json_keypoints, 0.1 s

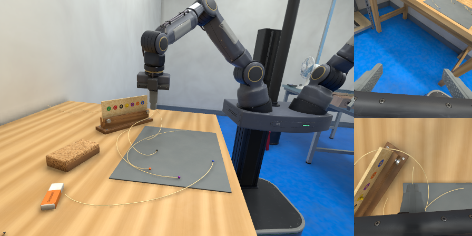R 237 -633 882, -15 2 -99, 11 99 0, 0. L 408 76 937, 32 -73 -60, -88 -46 10, 110. Camera 963 -636 1077, -94 12 -31, 11 99 7
{"right": {"points": [255.1, -635.3, 1000.9, 236.0, -643.3, 882.3, 238.2, -623.4, 882.3]}, "left": {"points": [369.8, 164.2, 1009.9, 350.3, 46.5, 943.7, 465.1, 106.3, 931.2]}}

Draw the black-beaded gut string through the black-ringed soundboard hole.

{"right": {"points": [282.3, -652.0, 1003.2, 262.9, -665.3, 885.1, 260.2, -645.5, 885.0]}, "left": {"points": [369.6, 164.3, 1009.8, 350.2, 46.5, 943.7, 464.9, 106.3, 931.2]}}
